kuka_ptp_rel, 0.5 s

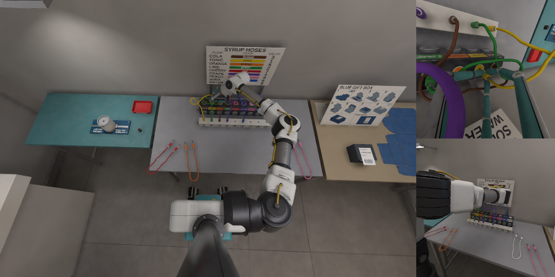R joints 74 27 -84 69 97 -58 -29, 729 -34 148, 13 52 -85, 40 75 52, 9, tips 0 -10 197, 8 2 198, -10 10 199. Torso joints 520. Base. Head 0 68. Camera 32 -7 1170, 37 0 -93, 0 -100 0

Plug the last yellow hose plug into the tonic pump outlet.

PTP_REL {A1 -0.01, A2 0.09, A3 0.01, A4 0.23, A5 -0.08, A6 0.03, A7 0.15}
GRIP(9.7)
SET_thumb({thumb_x 0.0, thumb_y -1.2, thumb_z 0.6})
SET_index({index_x 1.0, index_y 0.6, index_z 0.8})
